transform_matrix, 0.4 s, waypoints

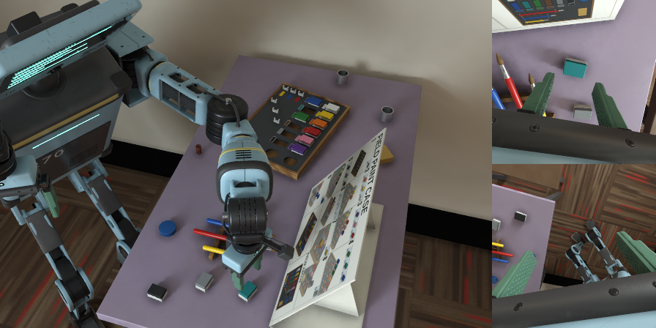R 404 -201 325, 0 0 -100, -52 -85 0, 110. L 660 121 78, -1 0 -100, 19 -98 -1, 53. Base. Camera 1124 -297 1060, -52 47 -71, 68 74 -1
right matrix: 0.854 -0.521 0.000 0.404 -0.521 -0.854 0.001 -0.201 0.000 -0.001 -1.000 0.325; gripper: 0.110
left matrix: 0.983 0.186 -0.008 0.660 0.186 -0.983 0.005 0.121 -0.007 -0.006 -1.000 0.078; gripper: 0.053
base: 0.000 0.000 0.000

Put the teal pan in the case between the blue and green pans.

right matrix: 0.854 -0.521 0.000 0.404 -0.521 -0.854 0.000 -0.201 0.000 0.000 -1.000 0.325
left matrix: 0.983 0.182 -0.005 0.662 0.182 -0.983 0.005 0.120 -0.005 -0.006 -1.000 0.022; gripper: 0.052
